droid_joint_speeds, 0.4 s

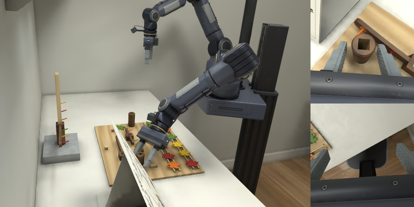R joints -30 37 4 89 -21 67 44, 446 3 286, 0 0 -100, 0 -100 0, 110. L joints 87 57 47 109 29 -51 117, 375 605 47, 37 60 -70, 85 -53 0, 49. Torso joints 574. Base. Camera 252 1440 591, 9 -93 -36, -99 -12 6

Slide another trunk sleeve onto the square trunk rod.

[0.00, 0.00, 0.00, 0.00, 0.00, 0.00, 0.00, 0.00, 0.00, 0.00, 0.00, 0.00, 0.00, 0.00, 0.00, 0.79, 0.000, 0.000, 0.000, 0.000]
